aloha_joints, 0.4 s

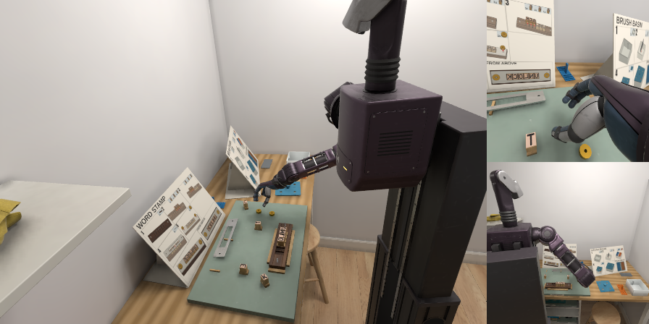R joints -34 36 9 103 5 -30 84, 337 -385 130, 41 27 -87, 61 -79 4, 40, tips 12 13 105, 20 66 105, 5 66 105, -8 34 55, -17 33 50. Torso joints 888. Base. Camera 324 617 835, 6 -89 -45, -99 -1 -11
[-0.585, 0.632, 0.151, 1.797, 0.081, -0.527, 1.473, 0.49, 0.012, 0.013, 0.105, 0.020, 0.066, 0.105, 0.005, 0.066, 0.105, -0.008, 0.034, 0.055, -0.017, 0.033, 0.050, 0.888, 0.000, 0.000, 0.000]

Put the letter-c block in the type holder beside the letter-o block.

[-0.338, 0.595, 0.231, 1.532, 0.080, -0.664, 1.555, 0.49, 0.012, 0.013, 0.105, 0.020, 0.066, 0.105, 0.005, 0.066, 0.105, -0.008, 0.034, 0.055, -0.017, 0.033, 0.051, 0.888, 0.000, 0.000, 0.000]
